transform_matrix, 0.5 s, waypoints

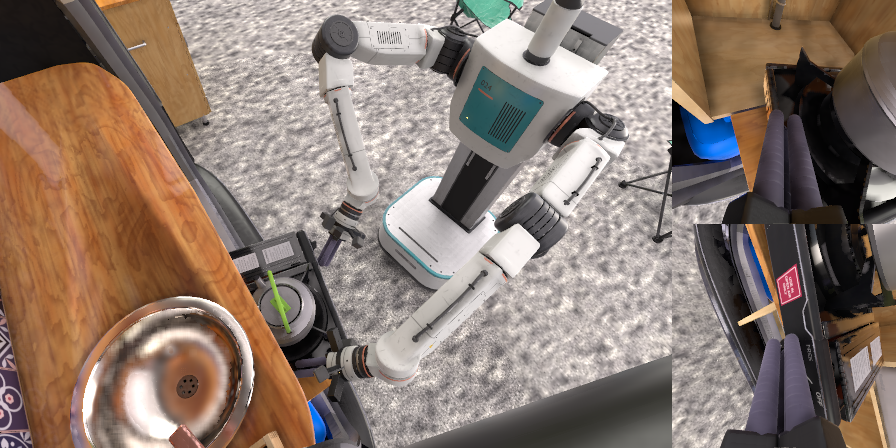R 739 -56 44, 75 18 -63, 55 35 76, 8. L 970 133 99, 62 -53 -58, -34 -85 40, 8. Camera 991 238 954, -35 -35 -87, -74 67 3
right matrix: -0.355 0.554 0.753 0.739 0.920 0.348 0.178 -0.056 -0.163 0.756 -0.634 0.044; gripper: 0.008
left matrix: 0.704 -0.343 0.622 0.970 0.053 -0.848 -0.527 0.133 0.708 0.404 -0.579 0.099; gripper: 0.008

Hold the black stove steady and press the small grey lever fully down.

right matrix: -0.356 0.559 0.748 0.715 0.921 0.347 0.179 -0.055 -0.160 0.753 -0.639 0.073; gripper: 0.000
left matrix: 0.709 -0.342 0.617 0.969 0.049 -0.849 -0.527 0.132 0.703 0.404 -0.585 0.099; gripper: 0.000
